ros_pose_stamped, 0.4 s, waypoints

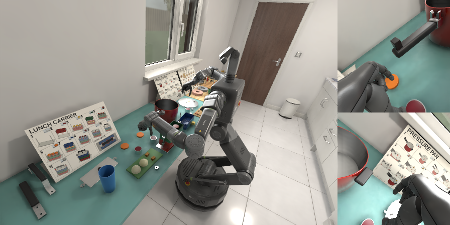R 377 -127 193, 0 0 -100, 100 0 0, 37, tips 15 11 124, 15 82 125, 6 43 74, -10 40 66, -21 39 59. L 385 417 73, -5 -20 -98, -97 24 0, 43, tips 15 -7 124, 15 -86 125, 6 -44 74, -10 -40 66, -22 -39 60. Base. Camera -166 1096 764, 43 -74 -51, -83 -54 9
right_pose: {position: {x: 0.3767, y: -0.1265, z: 0.1928}, orientation: {x: -0.706, y: -0.708, z: 0.000, w: 0.000}}
right_gripper: {position: 0.0368}
right_thumb: {thumb_x: 0.0145, thumb_y: 0.0107, thumb_z: 0.1243}
right_index: {index_x: 0.0151, index_y: 0.0818, index_z: 0.1255}
right_middle: {middle_x: 0.0065, middle_y: 0.0431, middle_z: 0.0738}
right_ring: {ring_x: -0.0100, ring_y: 0.0401, ring_z: 0.0659}
right_little: {little_x: -0.0213, little_y: 0.0387, little_z: 0.0592}
left_pose: {position: {x: 0.3845, y: 0.4166, z: 0.0730}, orientation: {x: 0.615, y: -0.782, z: 0.063, w: 0.080}}
left_gripper: {position: 0.0429}
left_thumb: {thumb_x: 0.0147, thumb_y: -0.0072, thumb_z: 0.1241}
left_index: {index_x: 0.0150, index_y: -0.0863, index_z: 0.1253}
left_middle: {middle_x: 0.0062, middle_y: -0.0438, middle_z: 0.0742}
left_ring: {ring_x: -0.0099, ring_y: -0.0400, ring_z: 0.0656}
left_little: {little_x: -0.0215, little_y: -0.0394, little_z: 0.0596}
base: {forward: 0.0000, left: 0.0000, turn_left: 0.000}

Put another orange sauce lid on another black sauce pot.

right_pose: {position: {x: 0.3769, y: -0.1270, z: 0.1927}, orientation: {x: -0.706, y: -0.708, z: -0.001, w: 0.001}}
right_gripper: {position: 0.0374}
right_thumb: {thumb_x: 0.0145, thumb_y: 0.0109, thumb_z: 0.1243}
right_index: {index_x: 0.0151, index_y: 0.0817, index_z: 0.1255}
right_middle: {middle_x: 0.0065, middle_y: 0.0432, middle_z: 0.0739}
right_ring: {ring_x: -0.0100, ring_y: 0.0402, ring_z: 0.0660}
right_little: {little_x: -0.0207, little_y: 0.0386, little_z: 0.0591}
left_pose: {position: {x: 0.4453, y: 0.4200, z: 0.0578}, orientation: {x: 0.615, y: -0.782, z: 0.063, w: 0.081}}
left_gripper: {position: 0.0432}
left_thumb: {thumb_x: 0.0148, thumb_y: -0.0069, thumb_z: 0.1241}
left_index: {index_x: 0.0151, index_y: -0.0865, index_z: 0.1253}
left_middle: {middle_x: 0.0062, middle_y: -0.0438, middle_z: 0.0743}
left_ring: {ring_x: -0.0099, ring_y: -0.0400, ring_z: 0.0658}
left_little: {little_x: -0.0209, little_y: -0.0394, little_z: 0.0593}
base: {forward: 0.0000, left: 0.0002, turn_left: 0.000}
